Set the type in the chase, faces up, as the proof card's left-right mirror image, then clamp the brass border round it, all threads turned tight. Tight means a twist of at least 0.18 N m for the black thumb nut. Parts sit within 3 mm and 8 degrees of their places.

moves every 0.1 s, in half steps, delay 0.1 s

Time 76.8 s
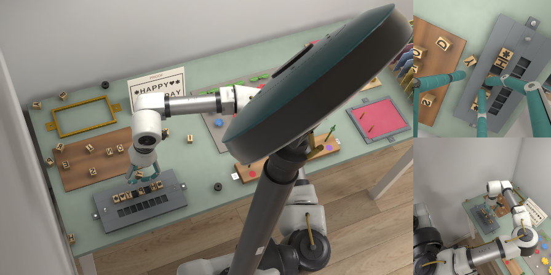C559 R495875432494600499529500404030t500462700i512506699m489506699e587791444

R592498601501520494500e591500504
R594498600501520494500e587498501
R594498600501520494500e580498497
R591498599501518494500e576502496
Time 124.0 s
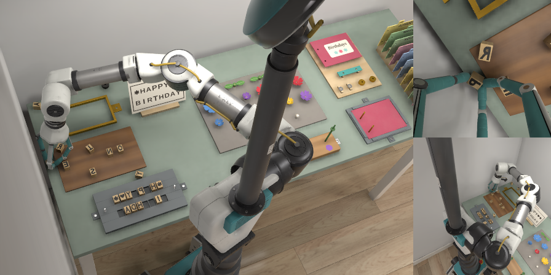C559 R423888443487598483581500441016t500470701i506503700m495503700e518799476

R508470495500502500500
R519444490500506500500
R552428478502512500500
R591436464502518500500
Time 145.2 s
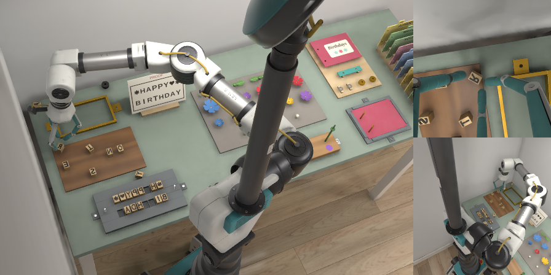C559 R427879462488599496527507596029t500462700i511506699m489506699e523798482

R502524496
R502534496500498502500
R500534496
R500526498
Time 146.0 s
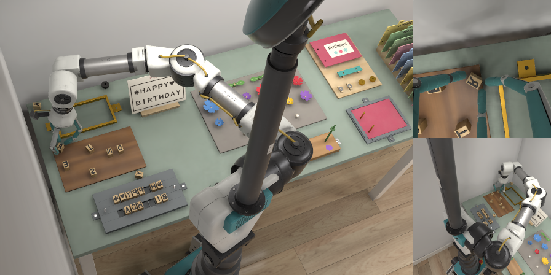C559 R427887462488599496527507596029t500462700i511506699m489506699e523802482

hold
Rt500504500i498499501m503499501
Rt500503501
Rt500503501i497499500m503498500
Rt500503500i496498499m504498499
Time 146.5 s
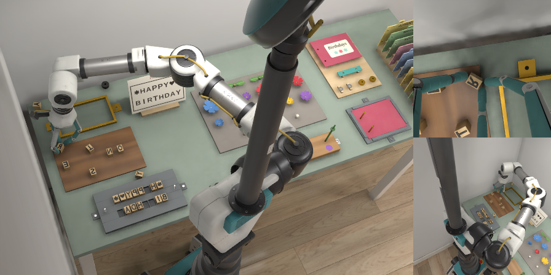C559 R427887462488599496527507596023t500466700i509505700m492505700e523802482

Rt500505500m503498499
hold
Rt500504500i499499500
Rt500505500i498498500
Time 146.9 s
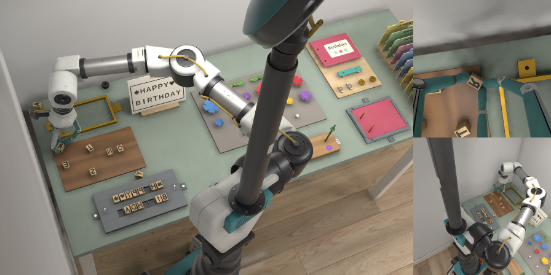C559 R427887462488599496527507596017t500470701i506504700m494504700e523802482

Rm502498500
Rm502497499
Ri498497500m503496499
Ri498496499m503495498
Ri497496498m503495498
hold
R505484493
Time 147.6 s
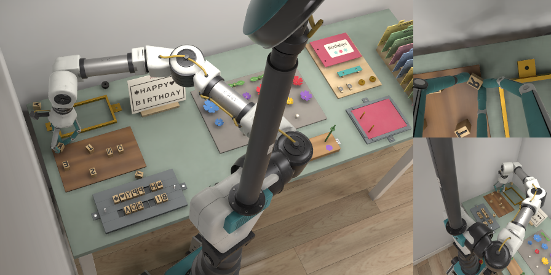C559 R427887462488599496527507596016t500470701i506503700m494503700e523802482

R513458489500496500500
R536440476500492500500
R570438458500484500500
R602454440500476498500
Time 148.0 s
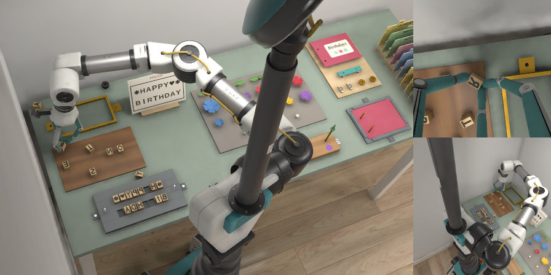C559 R432880459488599496523507597016t500469701i506503700m494503700e527797486

R621472430500470498500e564464551
R628486423498466498500
R630494423498464498500
R630498423498460496500
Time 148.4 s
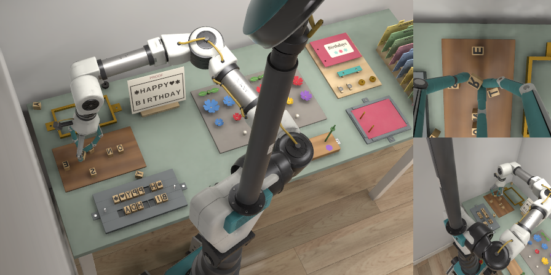C559 R452876447488599493505507600016t500469701i506503700m494503700e538791494

R630498423498460496500
R628498423498460498500
R628498423498460498500e545492525
R630498423498462498500
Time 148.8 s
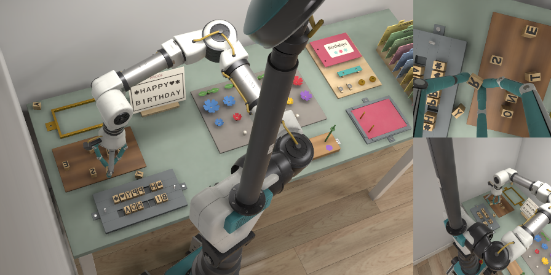C559 R473876435491599490483508598016t500469701i506503700m494503700e546790499

R630500421498464498500
R624502424498468498500
R617504429498474498500
R594510443498480498500
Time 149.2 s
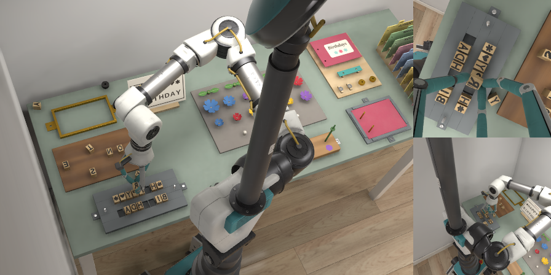C559 R493876422493599488465509593016t500469701i506503700m494503700e550789501

R562522461e504508504
R532526478
hold
hold
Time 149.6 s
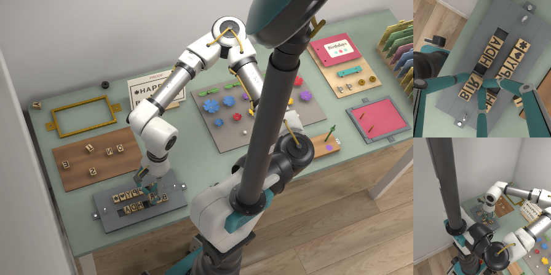C559 R502880417494599487460509591016t500469701i506503700m494503700e550790501

hold
hold
R500510500500498500500
R500518500498498500500
R500524500
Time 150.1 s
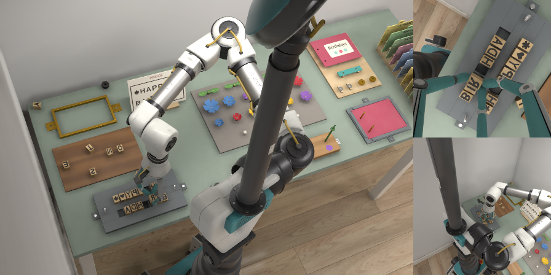C559 R502881417494599487460510591016t500469701i506503700m494503700e550791501

R500522498
R500518498
R500516496
R500514498
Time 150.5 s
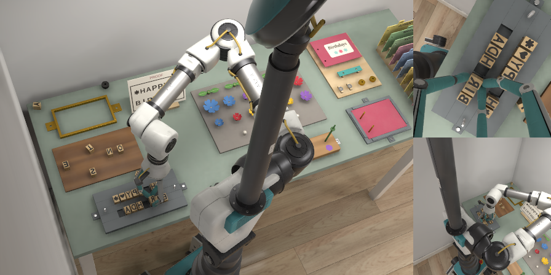C559 R502885418494599486459511591016t500469701i506503700m494503700e551794502

R500512498
hold
hold
hold
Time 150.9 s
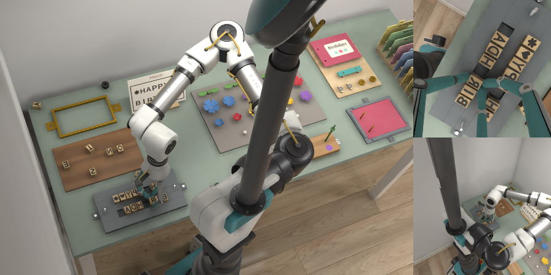C559 R502887418494599486459511591016t500469701i506503700m494503700e550795502

hold
Rt500495500i502501499m498501499
hold
Rt500495500i503502500
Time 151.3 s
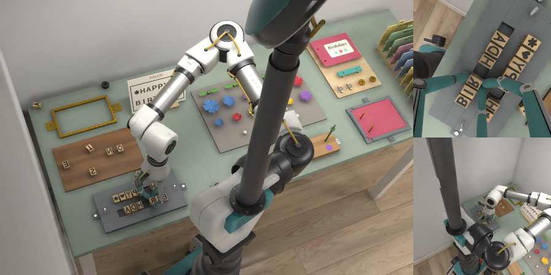C559 R502887418494599486459511591020t500465701i507504699m493503699e550795502

Rt500497500i504503501m496502501
Rt500498499m496503501
Rt500498499
Rm498502500
Rt500499499m497502501
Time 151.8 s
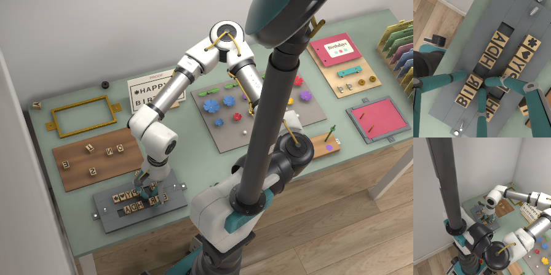C559 R502887418494599486459511591030t500461700i511506699m489506699e550795502

Rm497503501
Rm497503501
hold
Rm497501501
Rm498500501
Rm499499501
R498486498m500498501
R494462501502498500500
R475444515502496502500m501499500
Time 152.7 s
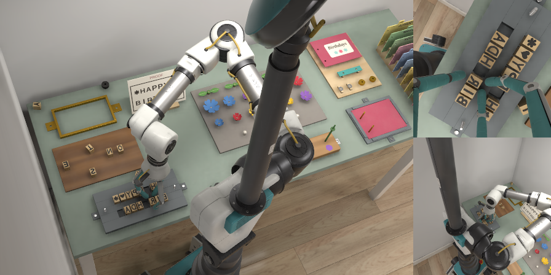C559 R501885418494599486459510591030t500461700i511506700m488506700e550794502

R448440538504492502500t500501500m501501499
R420452559506488499500i501500500
R401468573508484499500e491488493
R394482576510480499500e479494488
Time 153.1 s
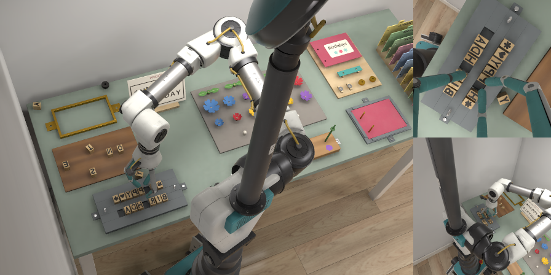C559 R491877426495599488454508588029t500462700i511506700m489506699e551790502

R392490578510478499500e472498485
R392496578512476499500
R390498581512478499500
R392498578512478499500
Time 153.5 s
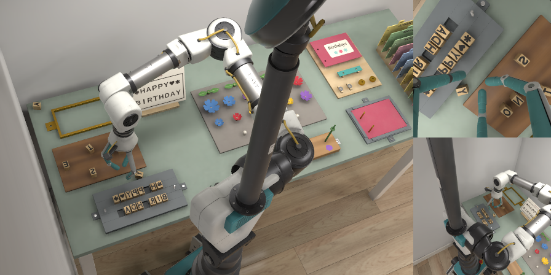C559 R474876440497600493443504582030t500462700i511506700m489506699e545790498

R392498580510478499500
R394498578510480499500
R398500576508482499500
R411506564508486499500
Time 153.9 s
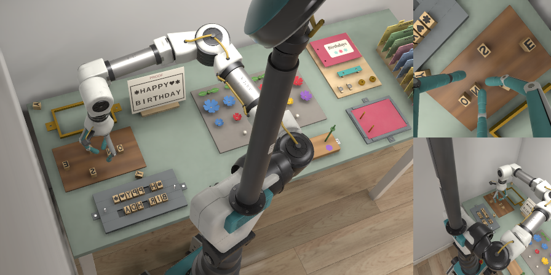C559 R456876454499600498434501575030t500462700i511506700m489506699e537792493

R433516550
R457518531
R479512514502498502500
hold
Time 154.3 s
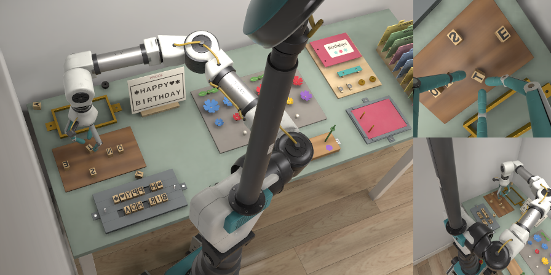C559 R448878461500600500431500572030t500462700i511506700m489506699e532795490

hold
hold
R500514498
R500526500502500498500
R500536498
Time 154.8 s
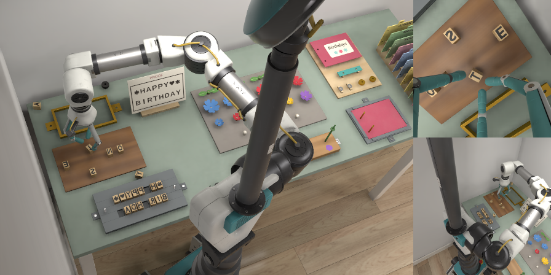C559 R447880461499600500431500572030t500462700i511506700m489506699e531796490

R500534498
R500528498500500500500
R500520498
hold
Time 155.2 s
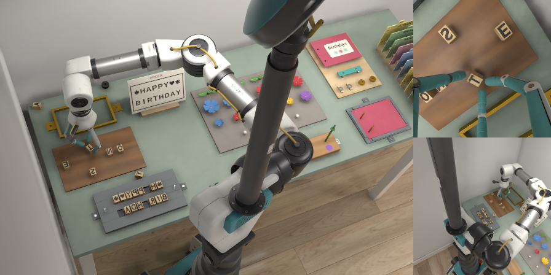C559 R447885461500600500431500572030t500462700i511506700m489506699e531799490

hold
hold
hold
Rt500503501i497499501m502499501
hold
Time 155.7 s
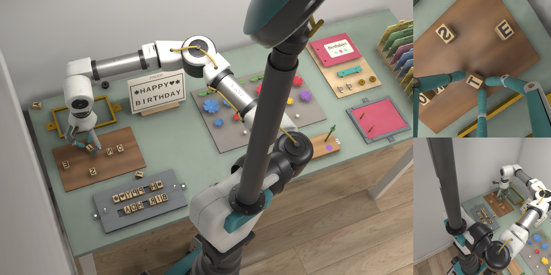C559 R447886461500600500431500572028t500463700i511506700m489506700e531799490

Rt500503500i497498500m503498500
Rt500504500i496498499m504498499
Rt500504500i497498499
Rt500504501m502499500
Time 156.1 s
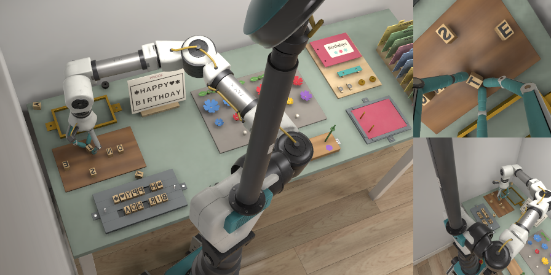C559 R447886461500600500431500572019t500468700i506504700m493504699e531799490

Rt500504500m501499500
Rt500505500i499499500
Rt500505499i498498499
Ri497497499m502498499
Ri497496499m502496499
Ri497495499m503495499
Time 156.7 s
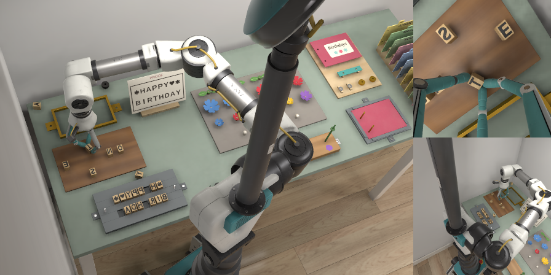C559 R447886461500600500431500572017t500470701i506504700m494504700e531799490

hold
Ri498495498
R502486496500504500500
R503464494500512500500
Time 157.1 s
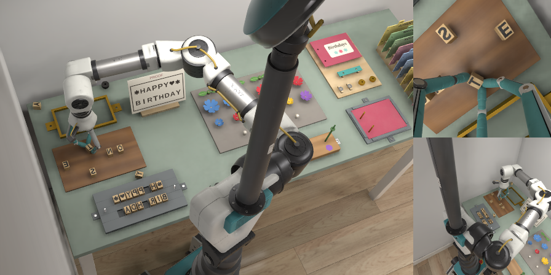C559 R447886461500600500431500572016t500470701i506503700m494503700e531799490

R516446482500532500500e511462505
R534444464500558500500
R551454448502582500500
R558470441502594500500
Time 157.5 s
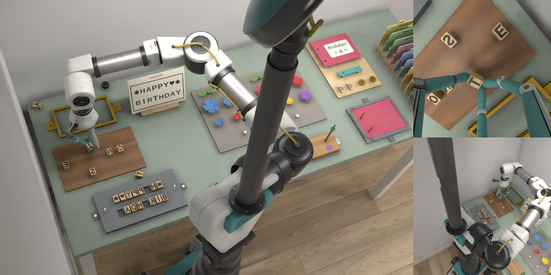C559 R450879458500600500447500585016t500469701i506503699m494503700e533792491

R558482439500600500500
R556490443500602500500
R552494446500604500500
R551496448500602500500e512472503
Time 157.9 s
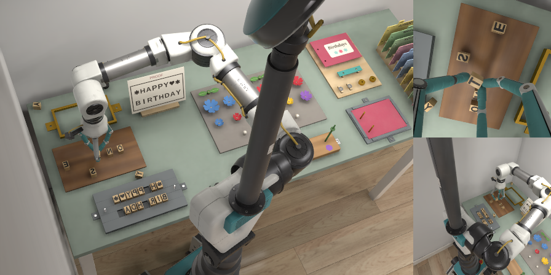C559 R460876449500600501499499600016t500469701i506503699m494503700e536788492

R547496451500602500500
R547498453500602500500
R545498453500604500500
R545500453500604500500
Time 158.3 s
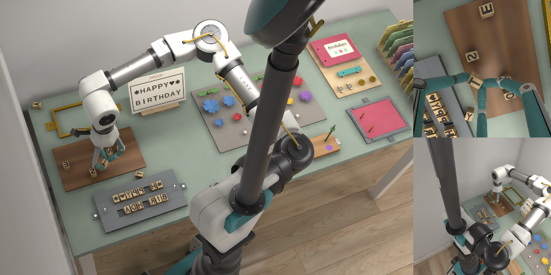C559 R467876441500600501554499584016t500469701i506503699m494503700e537783492

R545498453500604502500
R545498453500602502500
R545498453500602502500e503468492
R545498453498602500500e503464490
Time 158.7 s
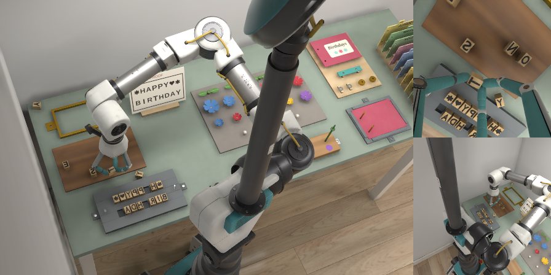C559 R475876434499600501591500541016t500469701i506503699m494503700e538778491

R547498453500602500500e500460486
R547498451500604500500e498466486
R549500448500604500500e494468481
R549500448500604502500e494466479
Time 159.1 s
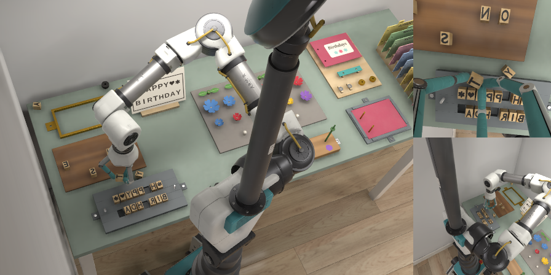C559 R482876427499600501599501485016t500469701i506503699m494503700e537772488

R552500446500602502500e493460475
R556498443500602502500e493456471
R562500439498600500500e490454463
R565504434498596500500e485456459
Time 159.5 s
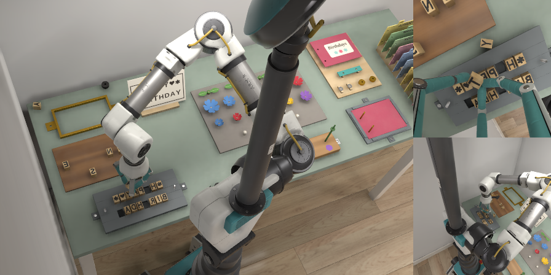C559 R491876418499600502575502434016t500469701i506503699m494503700e536765483

R556512442498578500500e482468462
R538522460500552500500e479488470
R520524478
R509518491
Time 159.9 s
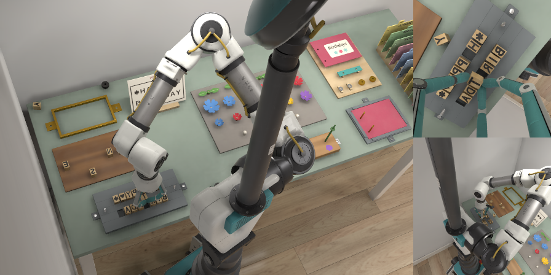C559 R499878409499600502542502409016t500469701i506503699m494503700e532760477

R504508496500504500500
hold
hold
hold
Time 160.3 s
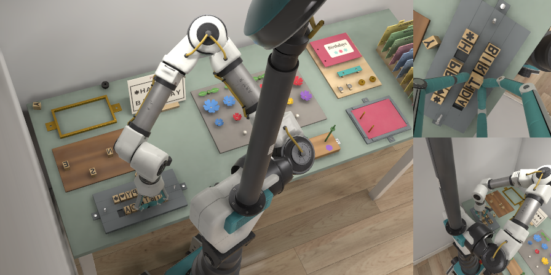C559 R500880409499600502539502408016t500469701i506503699m494503700e532761476

R500508496498500502500
R500516496496502504500
R500522496
R498520498
